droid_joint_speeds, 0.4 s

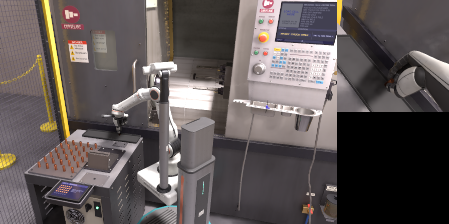R joints -14 8 117 -68 45 77, 634 35 898, 8 -7 -99, 82 -57 10, 11, tips 22 50 176, 34 82 178, 9 82 178, -14 58 94, -30 55 84. Torso joints 411. Base. Camera -1005 972 1863, 68 -61 -40, -66 -75 1

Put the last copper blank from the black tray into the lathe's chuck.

[0.00, 0.00, 0.00, 0.00, 0.00, 0.00, 1.00, 0.001, 0.005, -0.002, -0.002, -0.005, -0.001, 0.000, -0.008, -0.001, 0.000, 0.000, 0.000, 0.000, 0.000, 0.000, 0.000, 0.000, 0.000, 0.000]
